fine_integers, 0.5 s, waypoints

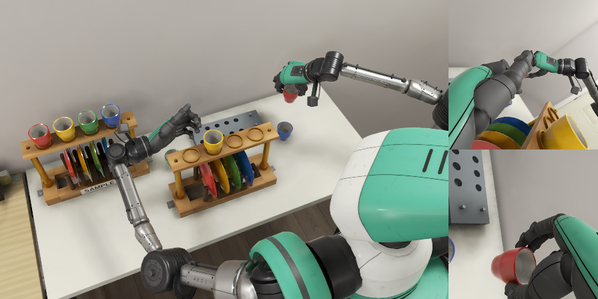R 640 -145 992, 27 -27 -93, 71 71 0, 44, tips 15 15 124, 24 74 126, 7 74 125, -10 42 56, -22 42 51. L 534 202 1055, -55 -83 1, -83 55 0, 0, tips 64 -95 80, 23 -80 105, 5 -84 111, -13 -78 106, -32 -69 91. Base. Camera -158 435 1946, 55 -25 -80, -39 -92 2
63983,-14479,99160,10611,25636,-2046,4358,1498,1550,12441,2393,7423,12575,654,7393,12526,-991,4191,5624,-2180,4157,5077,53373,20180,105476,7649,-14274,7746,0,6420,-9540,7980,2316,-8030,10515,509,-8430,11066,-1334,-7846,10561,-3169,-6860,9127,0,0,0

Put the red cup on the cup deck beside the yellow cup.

63886,-14501,99246,10626,25670,-2098,2934,1596,2435,12334,2371,6888,12426,642,7019,12441,-1001,4209,5605,-2143,4160,5069,53365,20174,105495,7711,-14238,7736,0,6402,-9503,7948,2314,-8029,10507,503,-8380,11092,-1284,-7788,10560,-3170,-6870,9140,-203,3600,60
